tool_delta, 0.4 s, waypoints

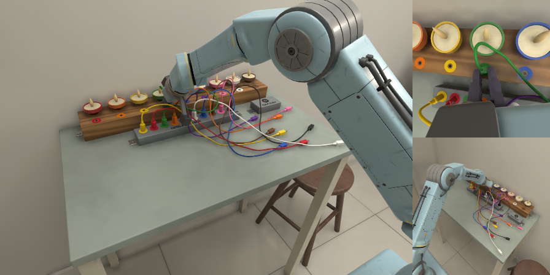R -115 385 696, -44 75 50, 74 -1 67, 11. Base. Camera 1244, 1 60 80, 100 -2 0

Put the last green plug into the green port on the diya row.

R496500504501496501489 B500500500
